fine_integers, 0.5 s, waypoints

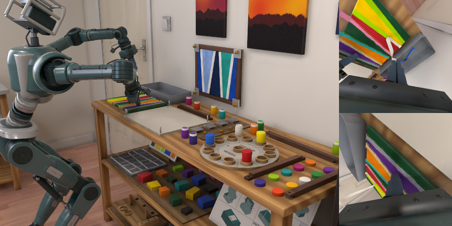R 485 -129 30, 45 46 -77, -54 -55 -64, 0. L 565 44 186, 32 -11 -94, 84 50 22, 1. Base. Camera -380 -1786 541, 52 81 -29, 84 -55 -3
48500,-12907,2999,-22926,9362,-3461,0,56533,4364,18590,14196,24201,941,121,0,0,0

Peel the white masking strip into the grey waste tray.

48576,-12833,2415,-22979,9407,-3404,34,65195,4593,29680,9849,25097,392,0,-7,-15,1
